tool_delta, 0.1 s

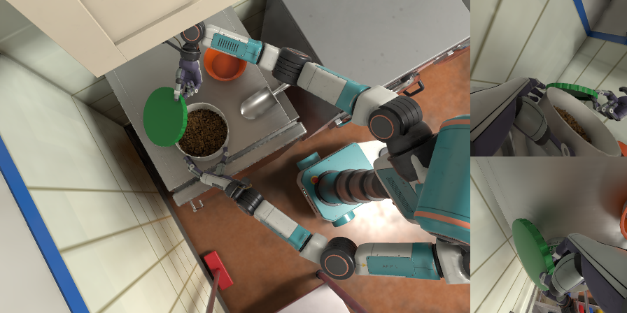R -187 1067 313, -28 2 -96, 7 100 0, 3, tips 15 33 121, 22 54 121, 3 48 120, -8 28 65, -17 31 56. L -100 1128 139, -25 26 93, 97 12 22, 93, tips 20 20 118, 24 -117 111, 5 -107 122, -12 -105 120, -28 -102 98. Camera 1207, 0 99 11, 100 0 0

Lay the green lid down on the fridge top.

R505484494501511500497t501524490i500495498m502493496r500500498l500500501 L500500500t500500500i500500500m500500500r500500501
